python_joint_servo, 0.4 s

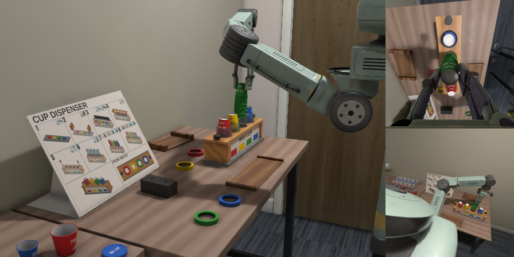R joints -9 117 82 85 66 105 15, 643 -301 250, 2 11 -99, -100 9 -1, 39. Torso joints 617. Base. Camera 125 1189 507, 42 -87 -26, -90 -44 -1
arm.servo_j([-0.153, 2.036, 1.435, 1.480, 1.149, 1.840, 0.270])
arm.gripper.move(0.039)
torso.move(0.617)
base.move(0.000, 0.000, 0.000)

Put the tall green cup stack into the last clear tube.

arm.servo_j([-0.222, 2.013, 1.397, 1.543, 1.147, 1.786, 0.266])
arm.gripper.move(0.038)
